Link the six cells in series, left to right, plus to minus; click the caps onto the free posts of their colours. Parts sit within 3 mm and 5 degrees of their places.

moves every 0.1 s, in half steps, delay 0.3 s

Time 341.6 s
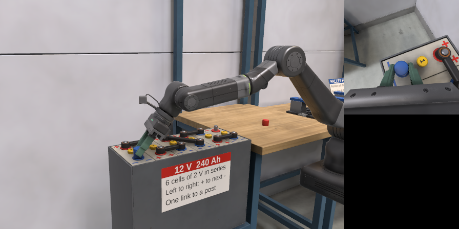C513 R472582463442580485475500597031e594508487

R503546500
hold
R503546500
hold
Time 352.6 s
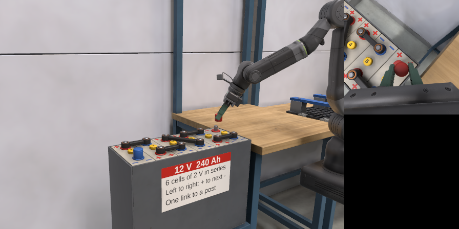C513 R548572543451587510520500598031e650468517

hold
hold
hold
hold
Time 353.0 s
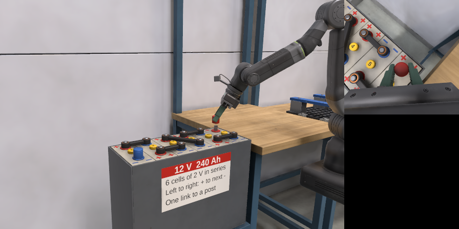C513 R546573541451586510519500598031e647468517

R503498503
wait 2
R503498500
hold
R503506500
R504520499497500500500
R504528499
R503528500499500499500
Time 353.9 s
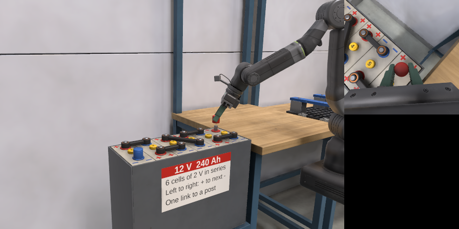C513 R546574541451586510519500598031e647468517

R501526499
R503528500
R503526500
R503526500
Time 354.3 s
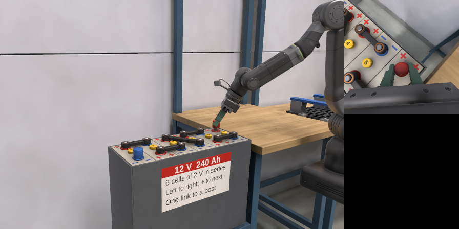C513 R547580541451587509519501598031e643470517

R503530500
hold
hold
hold
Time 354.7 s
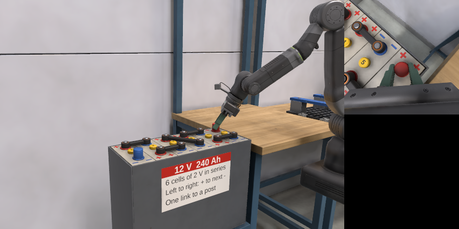C513 R546582541449586509519500598031e641470517

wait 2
R504520499
R503512500
R504504499
R504496499499500496513
R504494499
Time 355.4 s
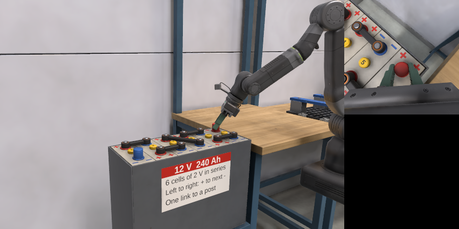C513 R546582541450586509519500598031e642470517

hold
hold
hold
hold
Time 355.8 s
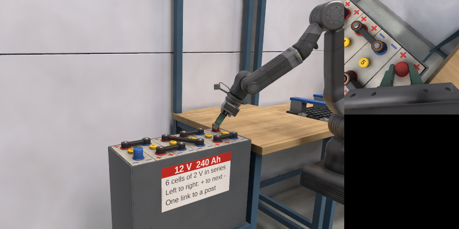C513 R546582541451587509519500598032e642470517

R501496501
R501480501
R503460500500500500540
R507438499500500500540
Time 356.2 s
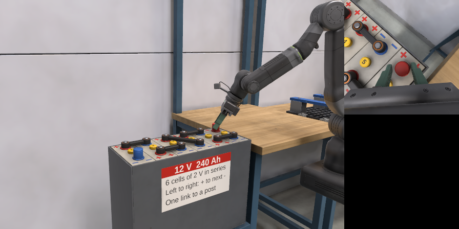C513 R547581541451587509519501598044e643470517

R514420497500500500540
R530416496500500500540
R544422493500500500540
R551430492500500500526
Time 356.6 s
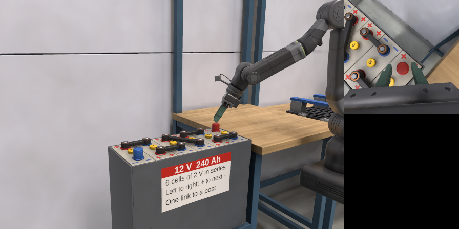C513 R548568541451587509519500598067e652467517

R550440491
R540454495
R527470496
R513486499
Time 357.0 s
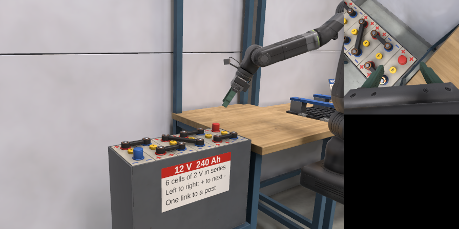C513 R557554539451587509519500598084e665465516

hold
hold
hold
hold
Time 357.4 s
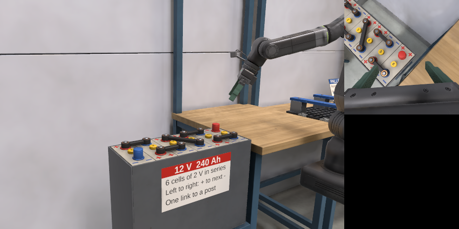C513 R562549538451587509519500598110e674464516

hold
hold
hold
R500500500
